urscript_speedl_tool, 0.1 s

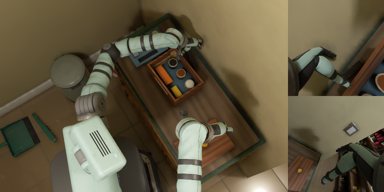R 149 1145 244, 0 100 0, 97 0 23, 81, tips 13 -10 103, 18 89 104, 3 90 105. L 110 1479 724, 0 100 0, -93 0 -38, 81, tips 13 10 103, 17 -85 105, 3 -88 105. Base. Camera 1615, -8 95 32, 100 8 0

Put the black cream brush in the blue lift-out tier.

speedl(in_tool([0.000, 0.000, 0.000, 0.00, 0.00, 0.00]), a=5) # right
rq_move(0) # right
set_thumb([0.000, 0.000, 0.000]) # right
set_index([0.000, 0.000, 0.000]) # right
set_middle([0.000, 0.000, 0.000]) # right
speedl(in_tool([0.000, 0.000, 0.000, 0.00, 0.00, 0.00]), a=5) # left
rq_move(16) # left
set_thumb([0.000, -0.092, 0.007]) # left
set_index([0.011, 0.059, 0.014]) # left
set_middle([0.001, 0.077, 0.006]) # left
set_base([0.000, 0.000, 0.00])
